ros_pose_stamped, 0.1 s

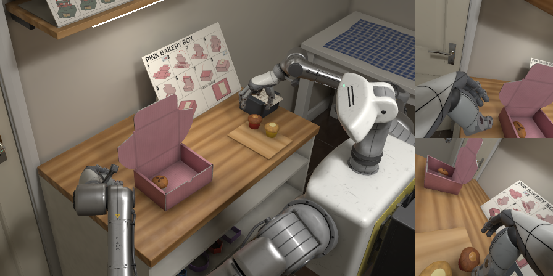R 641 -412 966, 7 6 -100, 75 65 9, 75, tips 11 5 134, 26 97 135, 7 97 136, -11 44 71. L 643 259 1043, 6 -76 -64, -100 -9 1, 29, tips 15 -28 134, 26 -74 135, 7 -74 135, -10 -43 71. Base. Camera -237 875 2040, 51 -59 -62, -74 -67 3
right_pose: {position: {x: 0.6409, y: -0.4116, z: 0.9664}, orientation: {x: 0.415, y: 0.909, z: 0.041, w: 0.017}}
right_gripper: {position: 0.0750}
right_thumb: {thumb_x: 0.0112, thumb_y: 0.0055, thumb_z: 0.1340}
right_index: {index_x: 0.0261, index_y: 0.0967, index_z: 0.1354}
right_middle: {middle_x: 0.0071, middle_y: 0.0967, middle_z: 0.1358}
right_ring: {ring_x: -0.0109, ring_y: 0.0437, ring_z: 0.0712}
left_pose: {position: {x: 0.6434, y: 0.2591, z: 1.0429}, orientation: {x: 0.670, y: -0.611, z: 0.310, w: 0.287}}
left_gripper: {position: 0.0294}
left_thumb: {thumb_x: 0.0149, thumb_y: -0.0282, thumb_z: 0.1338}
left_index: {index_x: 0.0257, index_y: -0.0739, index_z: 0.1352}
left_middle: {middle_x: 0.0068, middle_y: -0.0738, middle_z: 0.1351}
left_ring: {ring_x: -0.0103, ring_y: -0.0432, ring_z: 0.0711}
base: {forward: 0.0000, left: 0.0000, turn_left: 0.000}

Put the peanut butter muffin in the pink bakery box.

right_pose: {position: {x: 0.6400, y: -0.4114, z: 0.9415}, orientation: {x: 0.415, y: 0.909, z: 0.041, w: 0.017}}
right_gripper: {position: 0.0724}
right_thumb: {thumb_x: 0.0112, thumb_y: 0.0090, thumb_z: 0.1340}
right_index: {index_x: 0.0251, index_y: 0.0947, index_z: 0.1354}
right_middle: {middle_x: 0.0071, middle_y: 0.0953, middle_z: 0.1353}
right_ring: {ring_x: -0.0110, ring_y: 0.0437, ring_z: 0.0704}
left_pose: {position: {x: 0.6432, y: 0.2591, z: 1.0429}, orientation: {x: 0.670, y: -0.611, z: 0.310, w: 0.287}}
left_gripper: {position: 0.0291}
left_thumb: {thumb_x: 0.0151, thumb_y: -0.0288, thumb_z: 0.1338}
left_index: {index_x: 0.0257, index_y: -0.0740, index_z: 0.1352}
left_middle: {middle_x: 0.0067, middle_y: -0.0731, middle_z: 0.1352}
left_ring: {ring_x: -0.0108, ring_y: -0.0435, ring_z: 0.0706}
base: {forward: 0.0000, left: 0.0001, turn_left: 0.000}
